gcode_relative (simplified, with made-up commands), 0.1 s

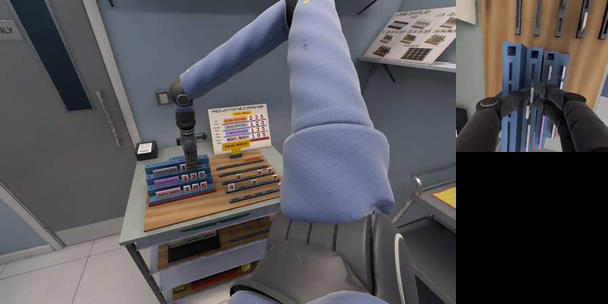R 671 -494 1003, 12 -7 -99, -83 53 -14, 0, tips 0 -12 176, 15 11 178, -15 10 178. Base. Head -51 33. Camera 111 -77 1516, 52 -65 -55, -78 -62 0

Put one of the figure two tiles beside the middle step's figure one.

G91 G1 X-0.7 Y0.7 Z-0.4
M100 (thumb) 0.0 -4.5 2.1
M100 (index) 0.0 3.3 1.4
M100 (middle) 0.0 3.4 1.3
